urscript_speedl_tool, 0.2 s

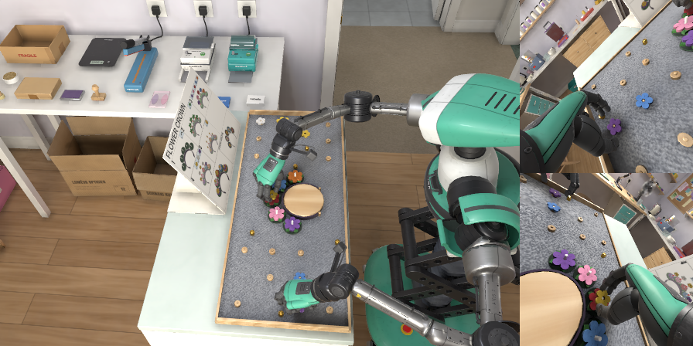R -15 1144 886, -1 100 -1, -66 -1 -75, 24, tips 16 26 124, 24 64 125, 7 65 125, -10 43 56, -22 42 51. L 51 1144 518, 1 100 0, 97 -1 -24, 51, tips 14 -13 124, 24 -80 125, 6 -80 126, -10 -40 66, -21 -39 59. Base. Camera 1190, -3 76 65, 100 5 0

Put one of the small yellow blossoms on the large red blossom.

speedl(in_tool([-0.001, 0.001, 0.014, 0.00, 0.00, 0.00]), a=5) # right
rq_move(231) # right
set_thumb([0.000, 0.000, 0.000]) # right
set_index([0.000, 0.000, 0.000]) # right
set_middle([0.000, 0.000, 0.000]) # right
set_ring([0.000, 0.000, 0.000]) # right
set_little([0.000, 0.000, 0.000]) # right
speedl(in_tool([0.000, 0.000, 0.000, 0.00, 0.00, 0.00]), a=5) # left
rq_move(119) # left
set_thumb([0.000, 0.000, 0.000]) # left
set_index([0.000, 0.000, 0.000]) # left
set_middle([0.000, 0.000, 0.000]) # left
set_ring([0.000, 0.000, 0.000]) # left
set_little([0.000, 0.000, 0.000]) # left
set_base([0.000, 0.000, 0.00])
